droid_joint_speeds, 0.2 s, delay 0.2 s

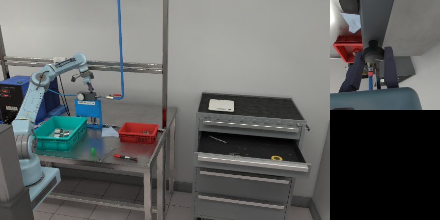R joints -19 57 -68 47 11 102 13, 732 -68 351, 15 -24 -96, 93 37 6, 33. Torso joints 502. Base. Camera -1006 -864 899, 92 16 -35, 17 -98 1

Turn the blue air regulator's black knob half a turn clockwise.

[0.00, 0.00, 0.00, 0.00, 0.00, 0.00, 0.00, 1.00, 0.000, 0.000, 0.000, 0.00]
